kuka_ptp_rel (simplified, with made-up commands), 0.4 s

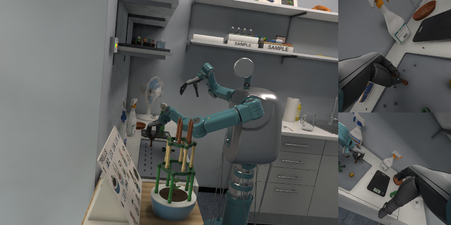R joints 86 66 -36 132 81 -107 55, 411 -290 347, 0 0 -100, 100 0 0, 96, tips 15 -12 123, 21 106 124, 4 106 125. L joints 70 6 -69 71 31 -66 44, 613 -31 67, 4 -2 -100, -95 31 -4, 3, tips 16 -38 125, 21 -57 125, 4 -56 125. Torso joints 283. Base. Camera 420 1710 607, 6 -98 -20, -99 -8 12

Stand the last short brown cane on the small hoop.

L: PTP_REL {A1 1.46, A2 0.48, A3 -0.99, A4 0.85, A5 1.39, A6 -0.62, A7 0.81}
L: GRIP(0.0)
L: SET_thumb({thumb_x -0.7, thumb_y 1.2, thumb_z 0.7})
L: SET_index({index_x 0.0, index_y 1.1, index_z -0.3})
